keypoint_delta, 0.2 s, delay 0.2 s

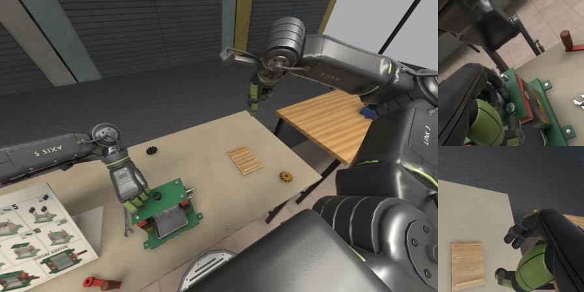R 111 267 422, -1 100 1, 12 0 99, 38, tips 15 21 124, 23 74 125, 6 73 125, -10 40 66, -21 39 59. L -265 467 191, 0 100 0, -55 0 83, 11, tips 17 -28 106, 17 -66 108, 6 -43 74, -10 -41 65, -21 -39 60. Base. Head -28 47. Camera 1422, 0 73 68, 100 0 0

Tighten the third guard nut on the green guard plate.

R500500500500499504499500495t500500500i500500500m500500500r500500500l500500500 L498500502495500477506500522t500495500i501506500m500500500r500500500l500500500 B500500500
